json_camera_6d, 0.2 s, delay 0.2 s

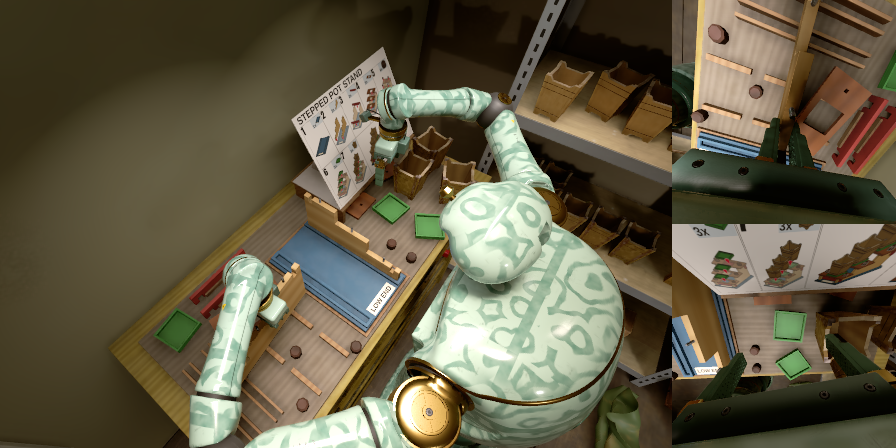R 145 -158 993, 3 58 82, 46 -73 50, 110. L -155 219 819, 3 57 82, -85 -41 32, 14. Base. Camera 1739, -3 -57 -82
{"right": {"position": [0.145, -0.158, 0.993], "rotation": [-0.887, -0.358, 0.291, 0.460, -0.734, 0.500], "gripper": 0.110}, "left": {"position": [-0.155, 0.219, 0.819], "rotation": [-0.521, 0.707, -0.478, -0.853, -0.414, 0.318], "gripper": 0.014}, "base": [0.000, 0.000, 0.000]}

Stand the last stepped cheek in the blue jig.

{"right": {"position": [0.145, -0.158, 0.993], "rotation": [-0.887, -0.358, 0.291, 0.460, -0.733, 0.501], "gripper": 0.110}, "left": {"position": [-0.130, 0.178, 0.842], "rotation": [-0.064, 0.819, -0.570, -0.998, -0.037, 0.060], "gripper": 0.001}, "base": [0.000, 0.000, 0.000]}
